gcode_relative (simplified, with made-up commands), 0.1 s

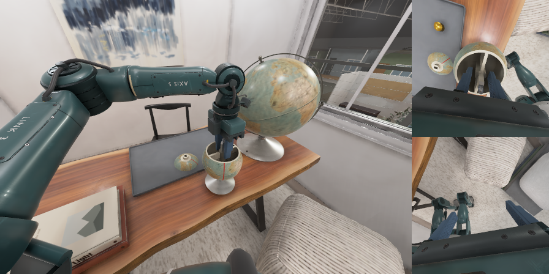R 278 -371 1011, 0 0 -100, 0 -100 0, 110. L 445 35 922, 0 -1 -100, -77 -64 1, 36. Base. Head 12 35. Camera 116 18 1201, 80 17 -57, 21 -98 0

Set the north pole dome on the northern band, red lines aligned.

T2 G91 G1 X0.1 Y0.1 Z15.6
